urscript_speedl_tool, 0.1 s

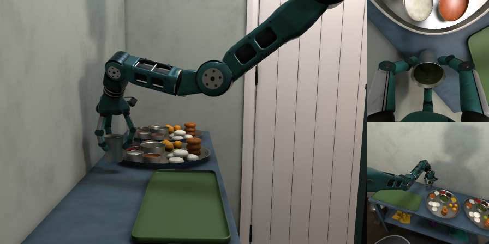R -205 239 1114, 0 100 0, 46 0 -89, 48, tips 0 -32 152, 29 16 152, -27 16 152. Base. Camera 323, 0 15 99, 100 -1 0

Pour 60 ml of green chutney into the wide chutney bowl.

speedl(in_tool([-0.050, 0.041, 0.070, -0.02, -0.01, -0.08]), a=5)
rq_move(198)
set_thumb([0.000, 0.000, 0.000])
set_index([0.000, 0.000, 0.000])
set_middle([0.000, 0.000, 0.000])
set_base([0.000, 0.000, 0.00])
